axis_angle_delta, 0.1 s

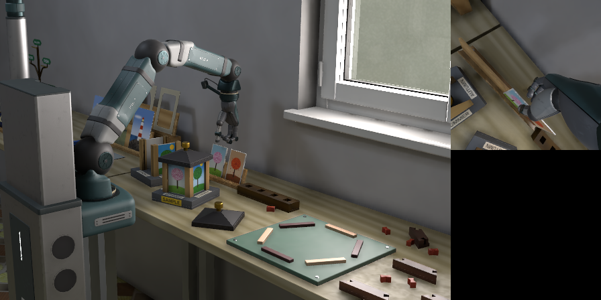R 591 125 140, -59 -8 -80, 79 11 -60, 9, tips 16 45 122, 23 67 97, 5 70 104. Base. Camera -761 -1630 710, 60 76 -26, 79 -62 1

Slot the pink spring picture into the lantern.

position: 0.0 0.0 -0.7; rotation: 0.19 -0.63 -0.76 0.2; thumb: 0.0 0.1 0.0; index: 0.0 0.0 0.0; middle: 0.0 0.0 0.0
base: 0.0 0.0 0.0
